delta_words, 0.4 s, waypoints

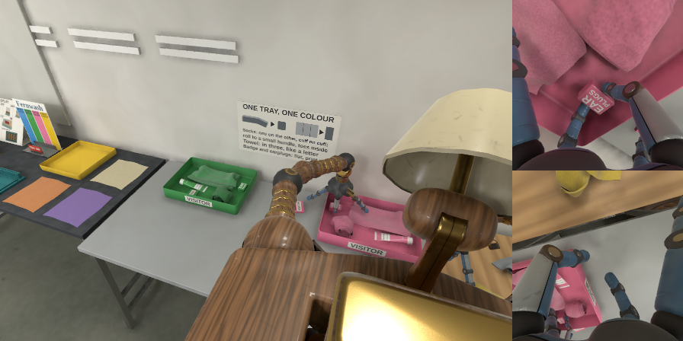R 669 911 684, 0 100 0, -99 0 -17, 46, tips 0 -33 179, 146 0 158, 0 33 179, -146 0 157. L 404 1062 1119, 0 100 1, -35 1 -94, 38, tips 0 24 182, 146 0 157, 0 -34 184, -143 0 161. Base. Camera 1908, 0 60 80, 100 1 0

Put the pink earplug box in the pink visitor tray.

R right 0 tipaway 0 open 1t500500500i500500500m500501500r500500500 L down 2 away 1 tipaway 1 close 14t500497499i499500501m500505498r496500496 B500500500
